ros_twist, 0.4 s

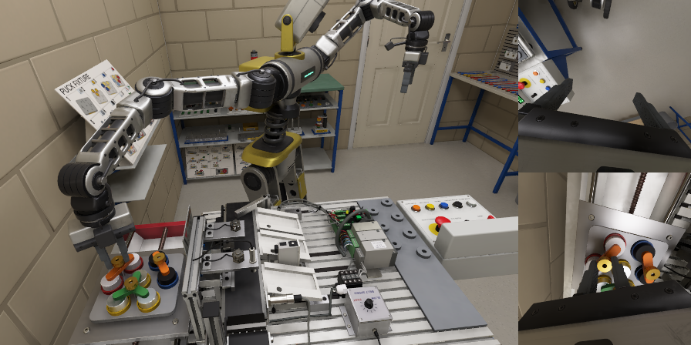R -10 -745 992, 0 0 -100, 46 89 0, 25. L 397 246 1162, 0 0 -100, 0 100 0, 110. Base. Camera 509 -959 1485, -46 72 -53, 86 52 -4

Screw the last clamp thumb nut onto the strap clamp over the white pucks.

right_twist: {linear: {x: 0.000, y: 0.001, z: 0.000}, angular: {x: 0.00, y: 0.00, z: -0.84}}
right_gripper: {position: 0.038}
left_twist: {linear: {x: 0.000, y: 0.000, z: 0.000}, angular: {x: 0.00, y: 0.00, z: 0.00}}
left_gripper: {position: 0.110}
cmd_vel: {linear: {x: 0.000, y: 0.000}, angular: {z: 0.000}}
